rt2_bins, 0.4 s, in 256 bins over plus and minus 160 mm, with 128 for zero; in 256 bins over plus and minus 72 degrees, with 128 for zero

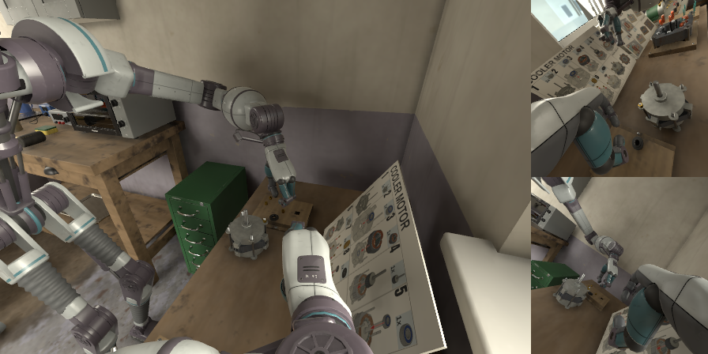R 771 -63 169, -9 56 -82, -14 81 57, 19, tips 24 31 133, 25 86 135, 8 54 93. L 661 229 94, -3 2 -100, -69 72 3, 9, tips 24 -38 133, 26 -79 135, 8 -54 93. Base. Camera 811 -359 535, -27 82 -51, 96 28 -4

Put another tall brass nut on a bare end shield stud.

0 128 128 128 128 128 128 214 128 128 128 128 128 128 128 128 128 130 137 126 129 129 157 238 128 128 128 128 128 128 128 128 128 128 128 128
